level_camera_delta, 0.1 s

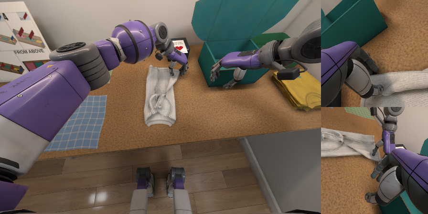R 226 314 275, 0 100 0, -70 0 71, 34, tips 15 22 124, 21 72 125, 4 72 125, -13 72 121. L 90 427 432, 0 100 0, -100 0 -9, 32, tips 15 -24 124, 21 -70 125, 4 -71 125, -12 -69 122. Base. Head 0 62. Camera 442, 0 88 47, 100 0 0

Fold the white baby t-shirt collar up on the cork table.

R500500500500500500501t500500500i500500500m500500500r500500500 L497502499500500500481t501486497i500508498m500503499r500503499 B500500500
